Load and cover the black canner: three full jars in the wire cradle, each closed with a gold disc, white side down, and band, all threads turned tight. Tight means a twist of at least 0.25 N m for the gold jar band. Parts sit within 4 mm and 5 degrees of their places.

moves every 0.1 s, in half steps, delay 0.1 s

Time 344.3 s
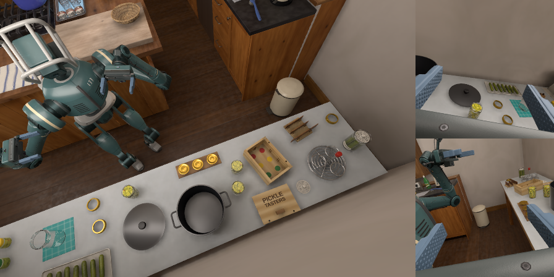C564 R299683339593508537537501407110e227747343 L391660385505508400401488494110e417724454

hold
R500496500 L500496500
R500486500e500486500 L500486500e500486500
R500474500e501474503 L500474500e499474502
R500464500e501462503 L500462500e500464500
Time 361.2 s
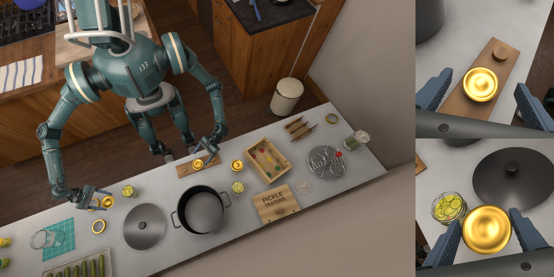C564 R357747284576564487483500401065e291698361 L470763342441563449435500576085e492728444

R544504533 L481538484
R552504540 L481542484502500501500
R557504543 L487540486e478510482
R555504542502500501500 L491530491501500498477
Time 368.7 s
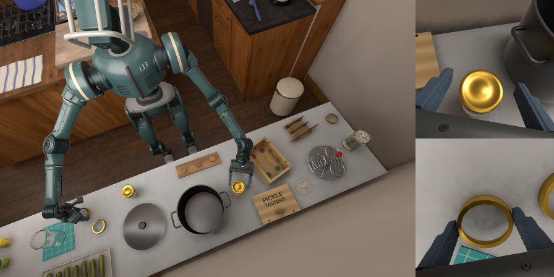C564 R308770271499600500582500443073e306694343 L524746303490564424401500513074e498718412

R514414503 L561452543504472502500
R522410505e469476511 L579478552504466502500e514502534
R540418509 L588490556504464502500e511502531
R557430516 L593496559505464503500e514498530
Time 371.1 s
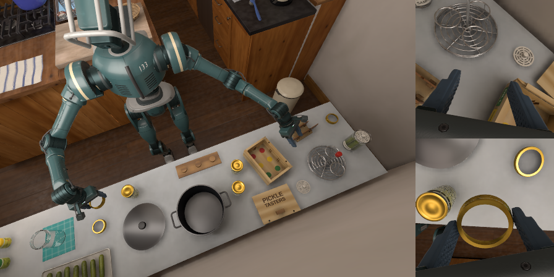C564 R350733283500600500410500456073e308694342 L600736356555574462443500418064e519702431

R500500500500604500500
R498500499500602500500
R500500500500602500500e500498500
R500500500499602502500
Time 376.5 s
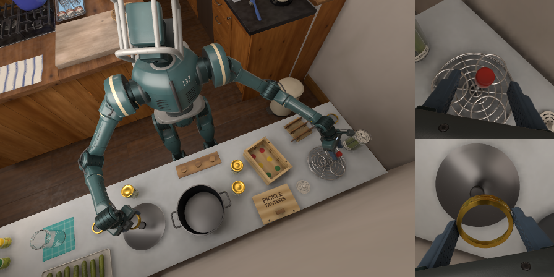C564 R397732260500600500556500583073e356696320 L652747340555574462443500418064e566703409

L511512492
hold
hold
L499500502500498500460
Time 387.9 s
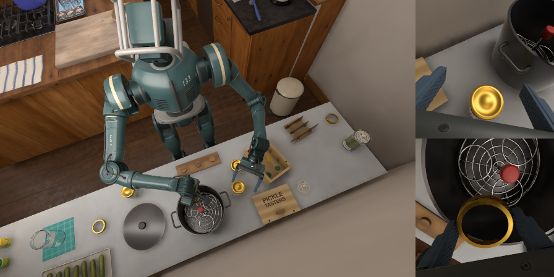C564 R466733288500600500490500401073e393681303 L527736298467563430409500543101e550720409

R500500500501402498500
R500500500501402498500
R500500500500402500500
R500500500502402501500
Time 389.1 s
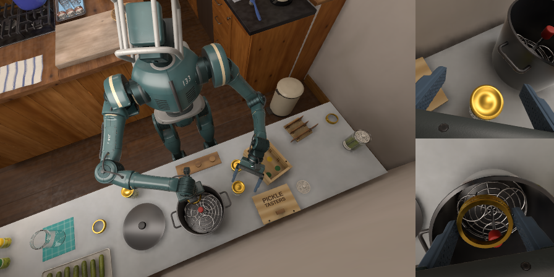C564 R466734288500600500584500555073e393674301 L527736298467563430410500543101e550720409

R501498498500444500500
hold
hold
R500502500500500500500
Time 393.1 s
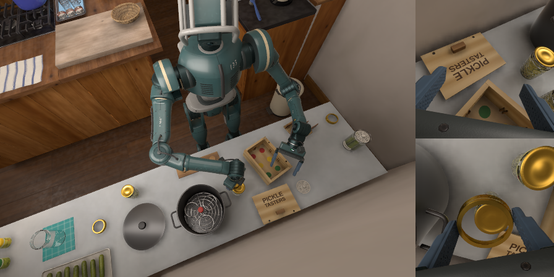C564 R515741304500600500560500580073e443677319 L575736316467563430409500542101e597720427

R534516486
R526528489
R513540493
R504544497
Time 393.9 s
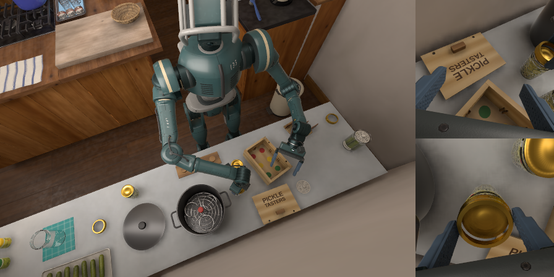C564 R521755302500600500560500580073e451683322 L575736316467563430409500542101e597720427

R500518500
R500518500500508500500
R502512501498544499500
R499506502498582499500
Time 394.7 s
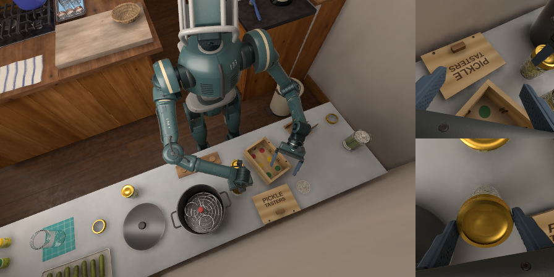C564 R521757302500600500600500491073e451687323 L575736316467563430409500542101e597720427

R502508501500604500500
R502508501498604499500
R502508501498606499500
R502508501499606497500
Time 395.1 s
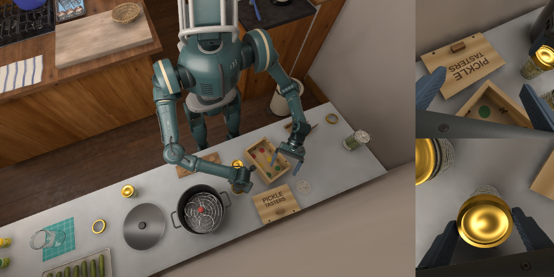C564 R522757302499600500571501430073e452689324 L575736316467563430409500542101e597720427

R502508501499604497500e497524510
R502508501498604499500
R502508501498606499500
R500508500498606499500
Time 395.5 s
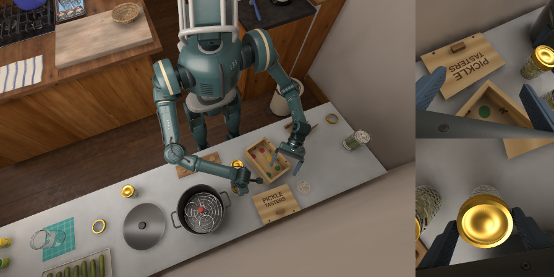C564 R522757302500600500500500400073e452693325 L575736316467563430409500542101e597720427

R500508500498606499500
R500508500498604499500
R500508500498604499500
R500508500500606500500
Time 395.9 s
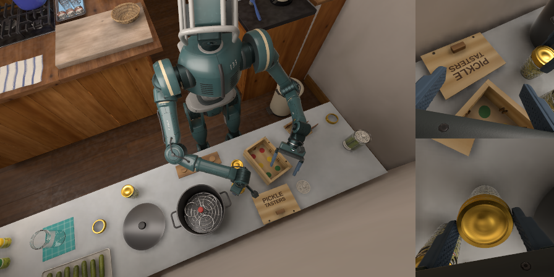C564 R522757301500600500429500430073e452696327 L575736316467563430409500542101e597720427

R500508500500606500500
R500508500500606500500
R500508500500604500500
R500508500499604502500e505526516
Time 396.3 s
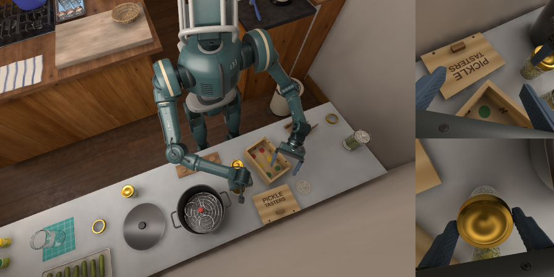C564 R522757301500600500401500511073e452699329 L575736316467563430409500542101e597720427

R500508500499606502500
R499508502500606500500
R499508502500606500500
R498506499500604500500
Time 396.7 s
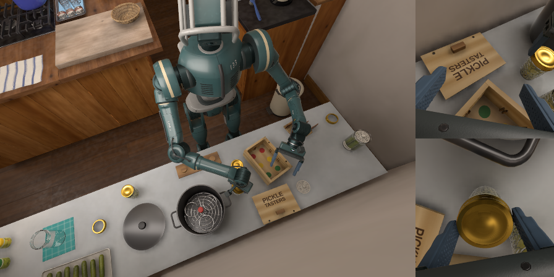C564 R522758302501600500431500572073e453704332 L575736316467563430409500542101e597720427

R496506498499604502500
R497506501499598502500
R499506502500562500500
hold
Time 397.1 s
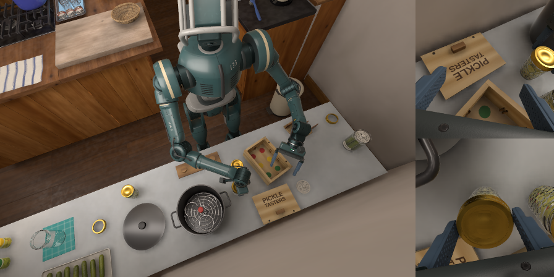C564 R521758302500600500488500599073e454707335 L575736316467563430409500542101e597720427

R498504499
hold
R498500499 L498500499
R498484499 L485500495496506503500
R498464499 L468498488492514507500
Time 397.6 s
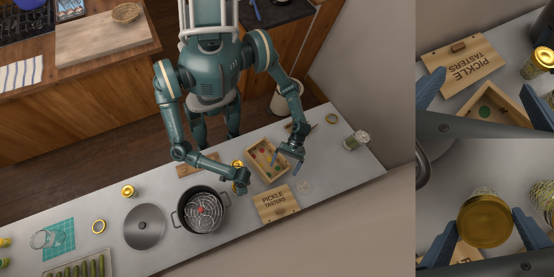C564 R521756302500600500490500599073e454707334 L573736315464561430411499545101e597721427

R504444497500492500500 L450494483487520512500
R505438494500482500500 L439492482484524514500
R509438491500472500500 L433494482481526515500
R510446489500466500500 L434494480481528515500
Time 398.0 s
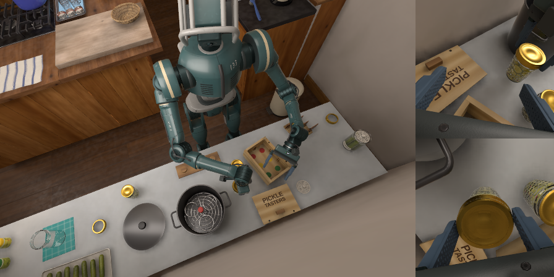C564 R522745300500600500477500597073e455702331 L561735311448550431419497559101e593723423

R510450489500464500500 L434494480481528515500
R508452488500464500500 L433494482481528515500
R510452489500464500500 L435492482481526515500
R510452489500466500500e507458481 L441492483484524514500
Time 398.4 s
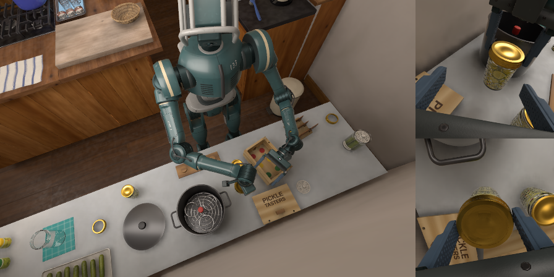C564 R524735298500600500451500587073e457695327 L546734307429533438434498575101e586725415

R510452489500466500500e504458484 L454494488488520510500
R507456490500468500500e506466488 L466496492490514506500
R505466494500474500500e505472491 L482500495494508504500
R505474496498482499500e502478492 L496500500
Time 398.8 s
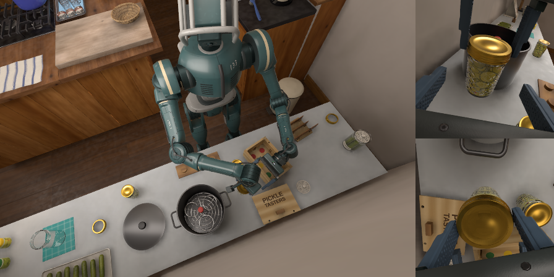C564 R526726296500600500432500573073e459687324 L538733304420524445443500582101e581726410

R502486496e501486494
R501494498500498500500
hold
hold
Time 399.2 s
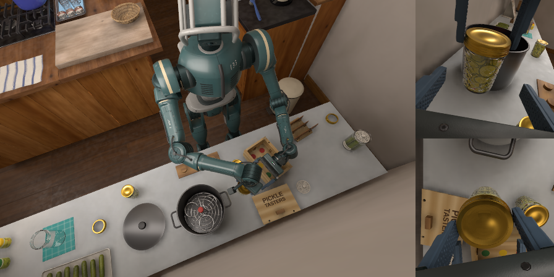C564 R526724296500600500429500570073e459685324 L538733305420524445443500582101e581726410

L485508486500498500500
L468516470
L456520462500498500500
L456522462
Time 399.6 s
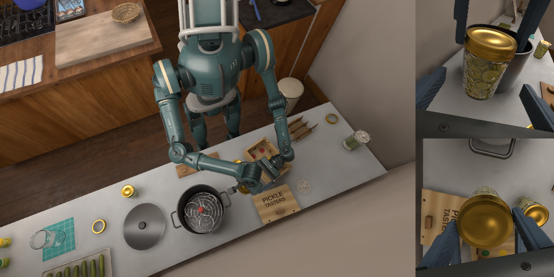C564 R526724296500600500429500570073e459685324 L533736299421524444442500581101e577726405

L462516469
L472510479e472500481
L485504490e482502491
hold
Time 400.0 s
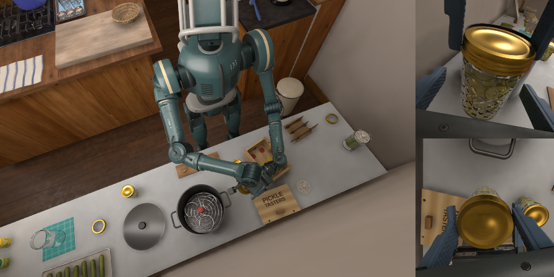C564 R526724296500600500429500570073e459685324 L526739294421524444442500581101e571726400

hold
L500500500500498500460
L498500499502500501460
L498500499500500500460
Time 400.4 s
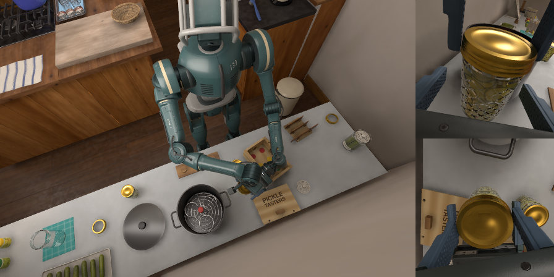C564 R526724296500600500429500570073e459685324 L526739294421524444442500581090e572726400

L500500500500500500460
hold
hold
hold
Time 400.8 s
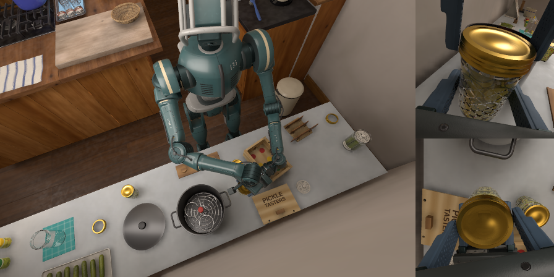C564 R527724295500600499429501570073e459685324 L526739294421524444442499581063e571726400

hold
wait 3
R499498502502506501500
R499498502502512501500
R499498502500518500500
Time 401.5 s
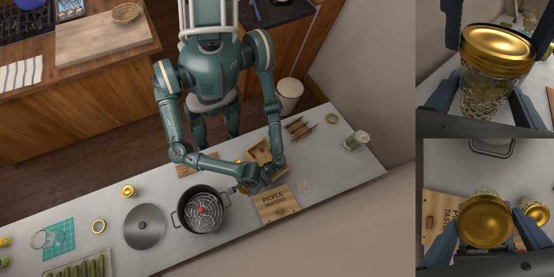C564 R527724296500600500432500573073e459685324 L526739294420525445443500582063e572725400

R497498501500518500500e497494496
R498498499500514500500
hold
hold
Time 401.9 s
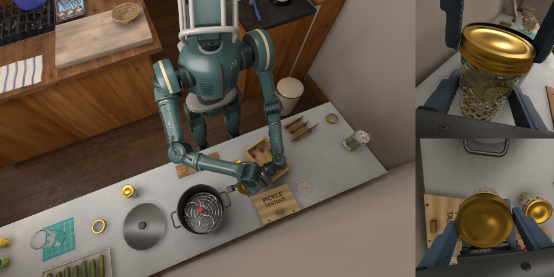C564 R527724296500600500436501577073e459685324 L526739294420525445443500582063e572725399

hold
R499498502500508500500
R499498502500514500500
hold
hold
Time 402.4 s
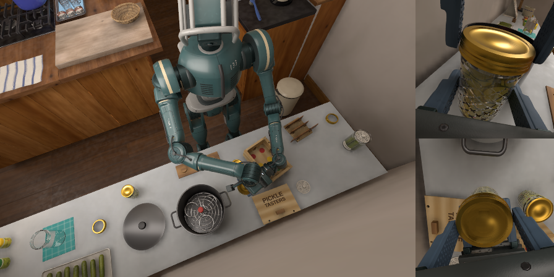C564 R527724296500600499440501580073e459685324 L526739294420525445443500582063e572725400

L503498499500496500510
L503498499500496500509
L500500500
hold
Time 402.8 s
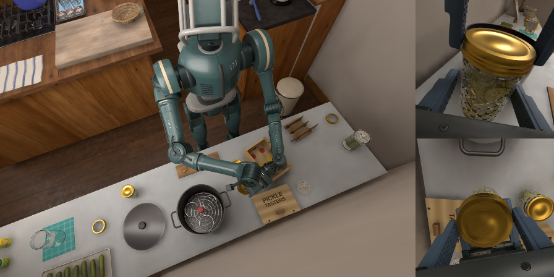C564 R526724296500600500441500581072e459685324 L526739294421525444442500581072e572725400

R500496500500500500500 L501498503499500502528
L518494514
L537488528500500500500
L556484540
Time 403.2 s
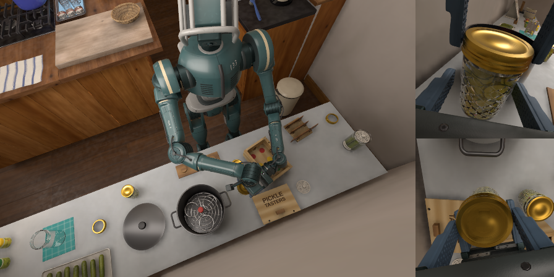C564 R526724296500600500442500581072e459685324 L529738296421524443441500581088e575726403

R500494500 L568486548504498497500
R498474499500496500500e497478492 L576494554511494497500
R496450495500492500500e494456486 L582502560516488495500
R484436487500482500500e485442481 L584508563520486492500
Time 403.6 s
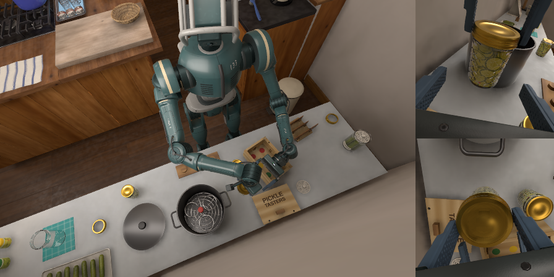C564 R526721295500600500440500580072e458680322 L545736307424529442438497579100e586725416

R471438478500472500500e470434480 L587512562523484489500
R456456467500466500500e463448484 L587512562525484490500
R450478461500464500500e463472490 L587512562522484491500
R448492460500464500500e462488494 L589512563522484491500
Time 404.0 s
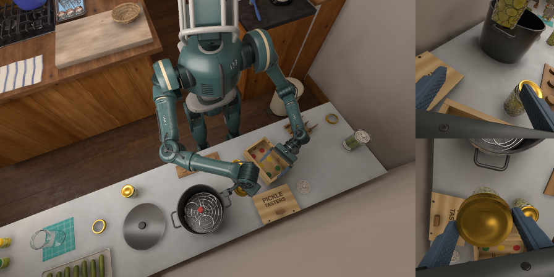C564 R519710290500600500424500565072e450670319 L564738321434544439428488569100e598720431

R448496460500464500500e466494496 L588512561522484491495
R447496459500464500500e468494497 L591512560523484489500
R447498459500464500500e467494499 L593514556525484490500
R447498459500464500500e470490498 L594512553525482490500e530460538
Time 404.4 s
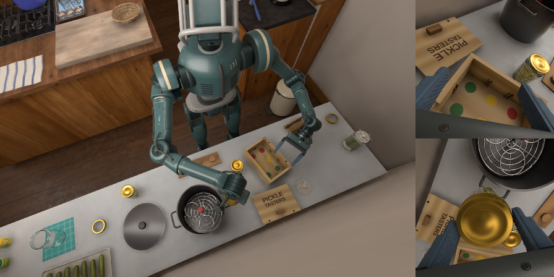C564 R507710281500600500409500541072e443669318 L584740335446559441419483556095e606711443

R447498459499462502500 L598512550523482489500e526462533
R448494460500462500500 L599512548523484489500
R448496460500464500500 L602512547525482490500
R448498460500464500500 L600512546525482490500
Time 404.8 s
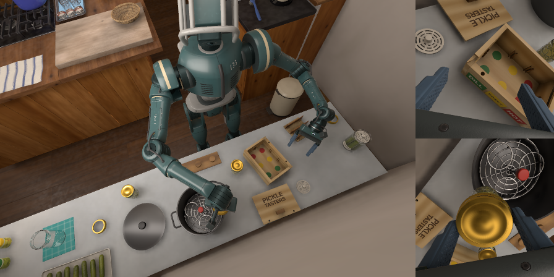C564 R496710272500600500401500514072e437667318 L606743346458573446411480542095e612702449

R447496459500464500500 L600512546523484489500
R448496460500464500500 L600510551523484489500
R453496465500466500500 L598510555523482489500
R463496472500472500500 L594510557522482491500
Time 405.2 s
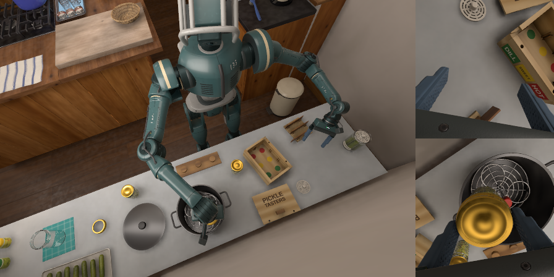C564 R484710263500600500401500487072e435665318 L628745358471585456405480526095e617694451

R474496480500480500500 L592510563522484491500e511476505
R487496491 L590510566522484491500
R496496498 L588510570522484491500
L585508570521486490500
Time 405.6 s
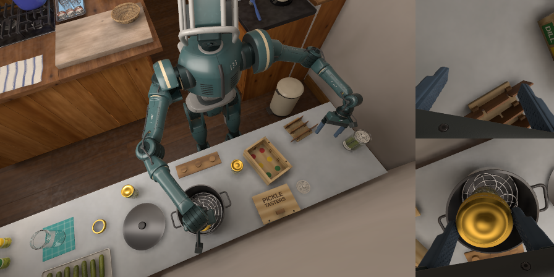C564 R479709259500600500403500475072e434665318 L651747374482594470402484508095e619688452

L585508570521486490500
L587508571522484489500
L584510572521484490500
L576522575522484491500
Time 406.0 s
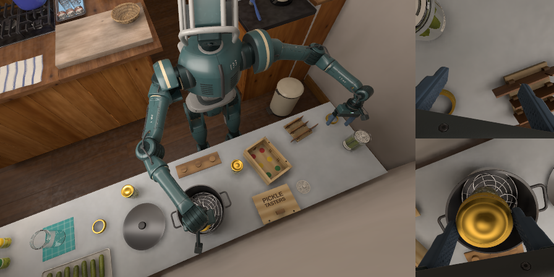C564 R479709259500600500403500475072e434665318 L668749388491598482401490496095e621685451

L563540575522486491500
L539560569518488491500
L517572558514490494500
L503564542509492496500
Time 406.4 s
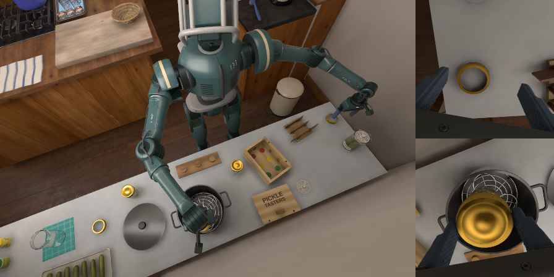C564 R479710259500600500403500475072e434665318 L679759404497600496401497485095e620687448

R500498500 L494548526506496496500
L494524512
L498508504
hold
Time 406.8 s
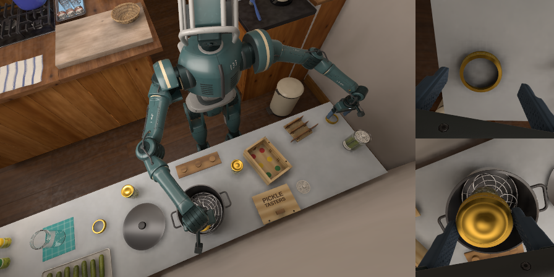C564 R479710259500600500403500475072e434665318 L678767409499600500402499482095e619689449

hold
R502518505499498502500 L502516505
R503542508 L503534508498498499500
R502562505499500502500 L503542508
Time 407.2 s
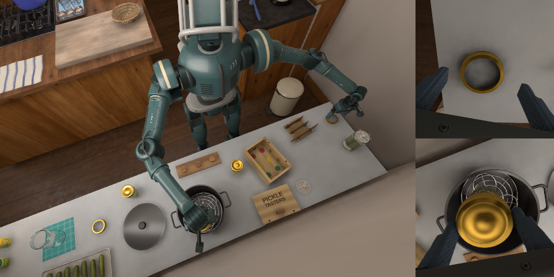C564 R480716260499600500403499474072e434667318 L679772411499600500402499481095e619691448

R500570500 L504540506499500497500
R500576500 L503536504
R500574500 L502528501500500500465
R500572500 L500516500500500500500
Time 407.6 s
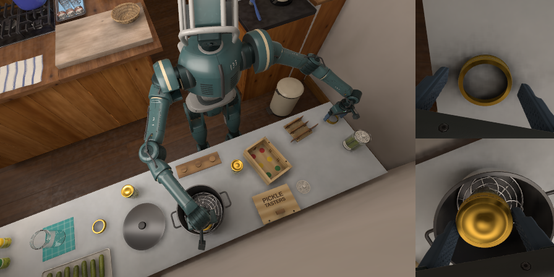C564 R480731260499600499403499474072e434674319 L679779411500600500402500482095e617695443

R499570502 L500506500
R499562502
R500554500
R502546501
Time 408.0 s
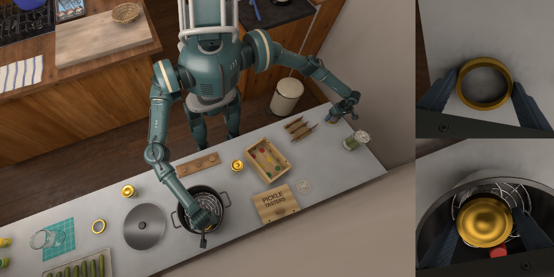C564 R480746260499600500403499474072e437681320 L679780411500600500402500482073e617696443

R502540501
R500530500
R500522500500500500516
R499512502
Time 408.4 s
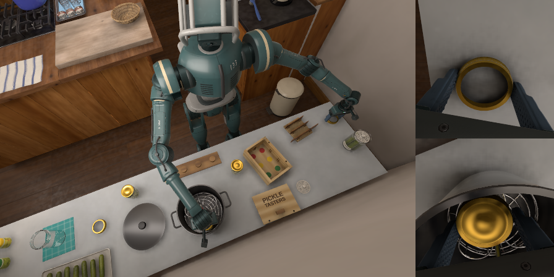C564 R480754260499600500403499474075e440684321 L679780411500600500402500482072e617696443

hold
hold
R500502500
hold
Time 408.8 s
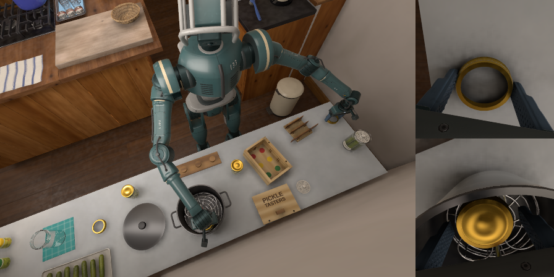C564 R480754260499600500403499475088e440684321 L679780411500600500402500482072e617696443

hold
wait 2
R500476500 L500478500
R500452500 L501454498500498500500
R500436500 L505432491500492500500e509474522
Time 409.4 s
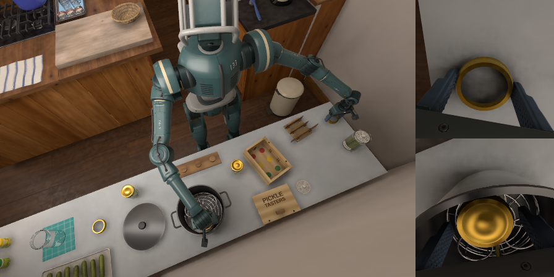C564 R480749260499600499403499474088e438682321 L679775411500600500402500481072e618693446

R502432501 L508420479500484500500
R510436503497496496500 L511414470502474501500
R522444509495488493500 L509412464502468501500
R537464519490482488500 L496430464500466500500
